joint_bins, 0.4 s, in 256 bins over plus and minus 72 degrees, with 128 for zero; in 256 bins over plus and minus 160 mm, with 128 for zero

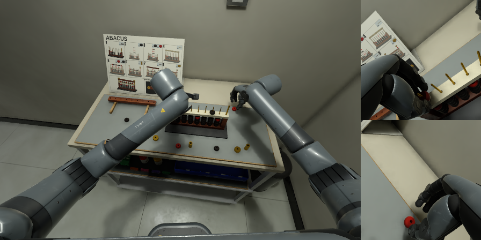R joints 26 39 -23 85 37 -58 13, 670 -295 63, 1 0 -100, 98 19 1, 34, tips 17 22 124, 26 72 125, 6 72 125, -13 40 66. L joints 35 17 -43 102 11 -86 47, 586 -3 147, 0 0 -100, -99 15 0, 16, tips 17 -29 124, 25 -62 125, 6 -61 125, -13 -41 61. Torso joints 687. Camera 125 -2 635, 61 -2 -79, -3 -100 0

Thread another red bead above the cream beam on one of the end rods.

127 125 126 121 127 135 125 49 128 135 128 127 122 128 128 121 128 128 128 128 131 128 131 130 131 124 126 48 127 133 129 128 124 129 128 125 129 128 128 128 128
